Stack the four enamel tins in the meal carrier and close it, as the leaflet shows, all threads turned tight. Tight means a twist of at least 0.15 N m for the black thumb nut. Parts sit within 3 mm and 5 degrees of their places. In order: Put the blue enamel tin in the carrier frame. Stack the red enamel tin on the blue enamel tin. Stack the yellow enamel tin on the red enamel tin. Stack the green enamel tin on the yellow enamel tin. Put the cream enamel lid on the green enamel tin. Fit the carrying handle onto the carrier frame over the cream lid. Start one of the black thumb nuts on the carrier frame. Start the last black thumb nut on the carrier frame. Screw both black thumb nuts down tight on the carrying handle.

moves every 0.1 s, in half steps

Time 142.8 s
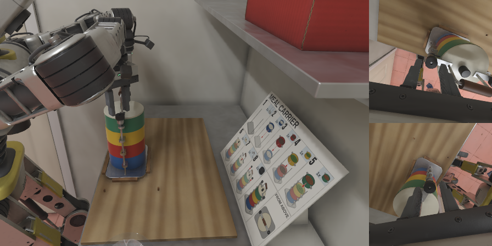C531 R457582411501600500429500429035e462528339 L454581456500600500519500402035e416542515

R506452435 L494454565e454466533
R507462423 L493464577e448474539
R506474430498500501500 L494472570e457490534
R504482447 L495480554e467490523
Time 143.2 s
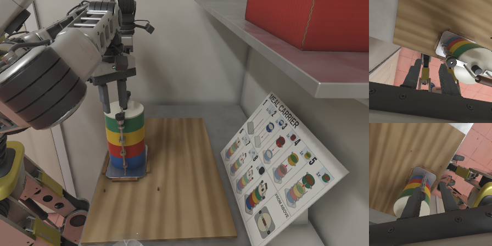C531 R459573397500600500429501429035e456531325 L453573470500600500519500402035e406537522

R502490472 L499490529e481492511
Le493496503
R502500499
hold
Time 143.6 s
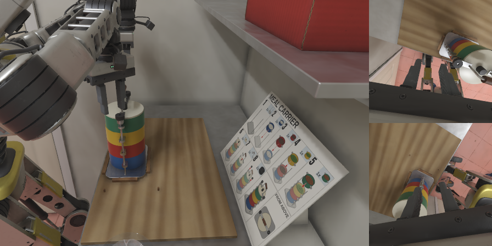C531 R459572393500600500429500429035e454532323 L452572474500600500519500402035e403536524

hold
hold
hold
hold
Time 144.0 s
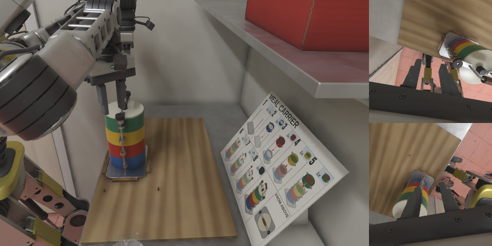C531 R459572393500600500429500429035e455532323 L452572474500600500519500402035e404536524

hold
hold
hold
hold
